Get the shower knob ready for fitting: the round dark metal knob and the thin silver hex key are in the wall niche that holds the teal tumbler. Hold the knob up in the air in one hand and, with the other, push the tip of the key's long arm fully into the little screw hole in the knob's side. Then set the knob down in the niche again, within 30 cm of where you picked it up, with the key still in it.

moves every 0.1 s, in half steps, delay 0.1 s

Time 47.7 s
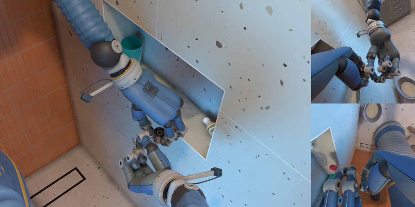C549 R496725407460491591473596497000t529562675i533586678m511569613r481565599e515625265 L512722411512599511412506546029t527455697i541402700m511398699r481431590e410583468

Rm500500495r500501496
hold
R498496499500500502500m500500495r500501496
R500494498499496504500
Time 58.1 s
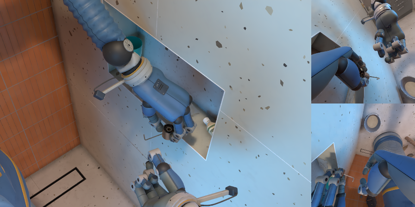C549 R504726391457496590483599496007t530552676i532599679m511570619r481564606e505626249 L520726418513598511412507547029t528455697i542402699m511399699r481431590e413589469

R492496452e480504476 L537518540502498493500
R493496456e489484488 L536518538502498493500
R492496469e495490495 L536522536
L536530536502500493500
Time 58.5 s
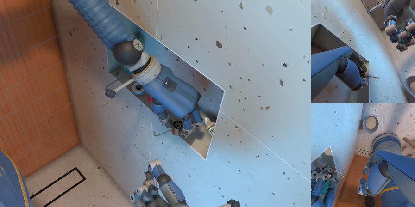C549 R504727381458496591483599497007t530552676i532599679m511570619r481564606e501626244 L529731426516598512412509547029t528455697i542402699m511399699r481431590e416595470

L528532528
L517532520
L512524514
L506520509
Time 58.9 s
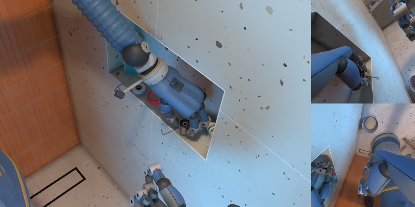C549 R504727380457496590483598497007t530552676i532599679m511570619r481564606e500624244 L535737432518598513412510547029t528455697i542402699m511399699r481431590e418602470

L503514505
L501512504
L501508504
L499508504
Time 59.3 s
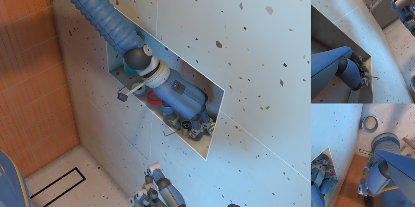C549 R504727380457496590483598497007t530552676i532599679m511570619r481564606e500624244 L537741433519597513412510547029t528455697i542402699m511399699r481431590e419606471

L497504503
hold
hold
hold
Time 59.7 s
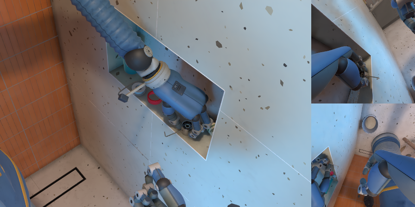C549 R504727380457496590483598497007t530552676i532599679m511570619r481564606e500624243 L537742434519597513412511547029t528455697i542402699m511398699r481431590e420608472

hold
R495494497
hold
hold
R495494497
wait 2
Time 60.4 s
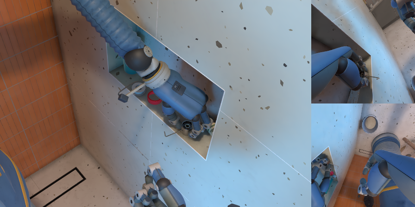C549 R504727380457496590483598497007t530552676i532599679m511570619r481564606e500624244 L537742434519597513412511547029t528455697i542402699m511398699r481431590e420608472

hold
L496502501t501486497i498507498m500506498
Lt500499500i500501500m500501500
Lt500501500i500499500m500499500
Lt500502500i500497500m500497500
L494502501t500503500i500496500m500496500
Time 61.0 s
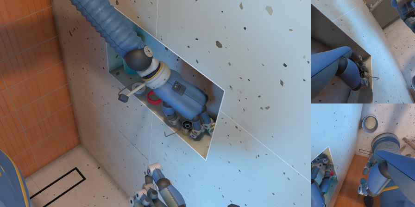C549 R504727379457496590483598497007t530552676i532599679m511570619r481564606e500624244 L538742433519597513412511547032t527457698i543401700m511398699r481431590e420608472

Lt500506500i500489500m500492500r500501503
Lt500512500i500484500m500488500r501503509
Lt499511500i499487500r501504510
Lr501503511
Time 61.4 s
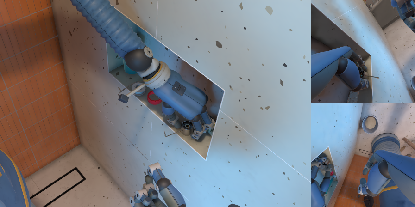C549 R504727380457496590483598497007t530552676i532599679m511570619r481564606e500624244 L538743434519597513412511547048t527463698i542390700m511389699r481433593e420608472

Lr500501508
Lt500502500
Lr500500503
hold
